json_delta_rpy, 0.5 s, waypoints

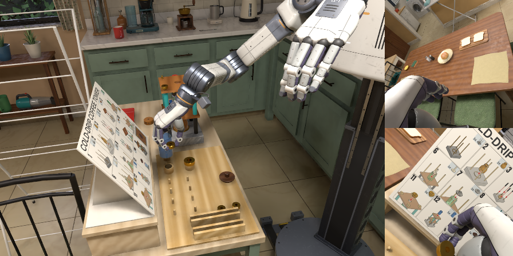R 586 -331 255, 0 -1 -100, 92 -38 1, 19, tips 15 27 124, 24 61 126, 6 62 125, -10 42 56, -22 42 51. L 539 57 562, 0 0 -100, -100 0 0, 96, tips 15 12 123, 21 -106 124, 4 -106 125, -13 -107 122, -28 -104 102. Base. Camera 999 305 773, -53 -67 -52, -76 64 -5

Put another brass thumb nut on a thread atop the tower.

{"right": {"position": {"x": -128.4, "y": -155.3, "z": 56.4}, "rotation": {"roll": 0.1, "pitch": 0.6, "yaw": -9.8}, "grip": 0.05, "thumb": {"thumb_x": 1.9, "thumb_y": 14.3, "thumb_z": -3.9}, "index": {"index_x": -0.9, "index_y": -7.4, "index_z": -1.9}, "middle": {"middle_x": -0.2, "middle_y": -6.0, "middle_z": -2.8}, "ring": {"ring_x": -0.4, "ring_y": -0.4, "ring_z": 0.4}, "little": {"little_x": 0.7, "little_y": -0.8, "little_z": 0.7}}, "left": {"position": {"x": -0.3, "y": -0.1, "z": 0.2}, "rotation": {"roll": 0.1, "pitch": 0.0, "yaw": 0.0}}}
